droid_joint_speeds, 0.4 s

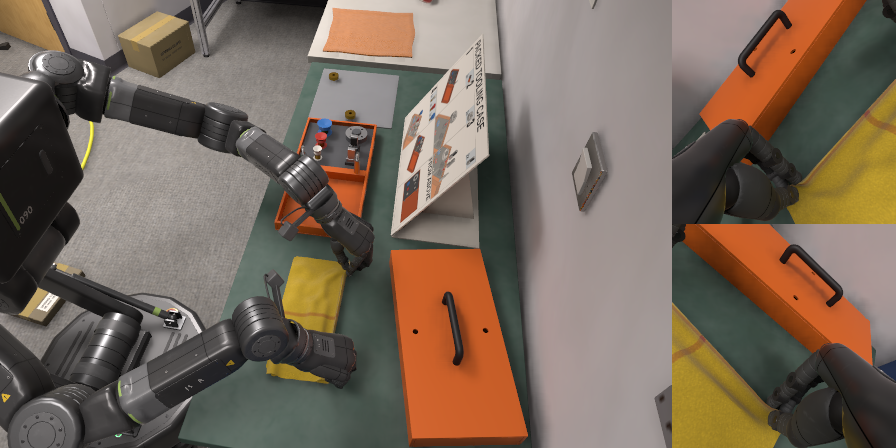R joints 69 26 -53 75 45 -70 22, 664 -151 21, 0 0 -100, 96 26 0, 0, tips 15 36 125, 24 49 125, 6 50 125, -10 43 56, -22 42 51. L joints 71 17 -56 72 39 -72 29, 664 72 22, 0 0 -100, -97 25 0, 0, tips 13 -37 125, 25 -49 125, 6 -50 126, -11 -43 56, -22 -42 51. Torso joints 212. Base. Camera 734 -515 862, -11 63 -77, 98 17 0

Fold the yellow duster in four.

[0.00, -0.01, 0.00, -0.01, 0.00, 0.00, 0.00, 1.00, -0.002, -0.019, 0.005, 0.004, 0.018, 0.005, 0.001, 0.016, 0.004, -0.001, -0.002, 0.005, 0.000, 0.000, 0.000, 0.00, 0.00, 0.00, 0.00, 0.00, 0.00, 0.00, 1.00, -0.003, 0.021, 0.007, 0.003, -0.016, 0.005, 0.001, -0.015, 0.005, 0.001, 0.003, 0.006, 0.001, 0.002, 0.005, 0.000, 0.000, 0.000, 0.000]
